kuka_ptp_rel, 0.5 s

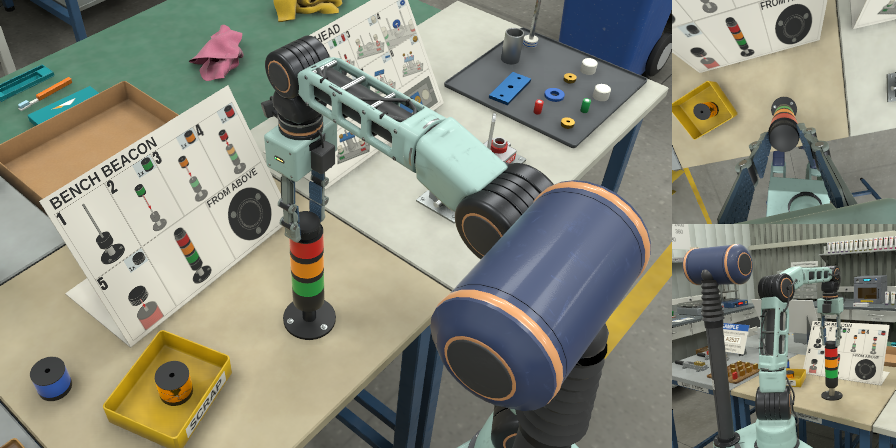R joints -45 10 -33 83 5 89 172, 448 128 257, 0 0 -100, 35 -94 0, 47. Torso joints 235. Base. Camera -315 522 1100, 61 -36 -71, -51 -86 0

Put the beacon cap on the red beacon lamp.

PTP_REL {A1 -20.46, A2 4.76, A3 -27.29, A4 0.37, A5 7.28, A6 0.54, A7 -0.01}
GRIP(36.1)
